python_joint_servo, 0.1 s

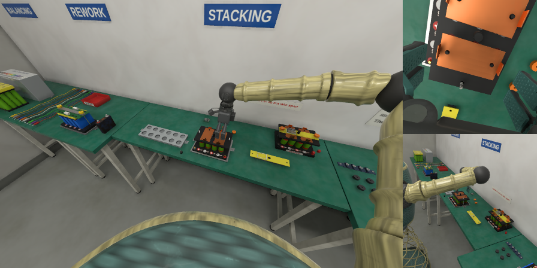R joints 110 29 67 107 -76 -73 -8, 690 -11 130, 0 1 -100, 98 -18 0, 112. Torso joints 592. Camera 131 13 644, 70 12 -70, 17 -99 0
arm.servo_j([1.927, 0.506, 1.173, 1.868, -1.322, -1.268, -0.131])
arm.gripper.move(0.112)
torso.move(0.592)

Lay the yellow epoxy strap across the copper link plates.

arm.servo_j([1.951, 0.562, 1.171, 1.901, -1.311, -1.286, -0.157])
